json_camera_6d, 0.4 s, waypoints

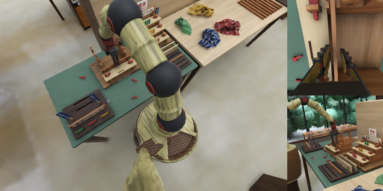R -230 -272 986, 1 38 93, -57 -76 32, 27. Base. Camera 911, 0 -36 -93
{"arm": {"position": [-0.230, -0.272, 0.986], "rotation": [-0.819, 0.533, -0.210, -0.573, -0.756, 0.316], "gripper": 0.027}, "base": [0.000, 0.000, 0.000]}

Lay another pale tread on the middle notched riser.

{"arm": {"position": [-0.218, -0.290, 0.949], "rotation": [-0.819, 0.533, -0.210, -0.573, -0.756, 0.316], "gripper": 0.027}, "base": [0.000, 0.000, 0.000]}
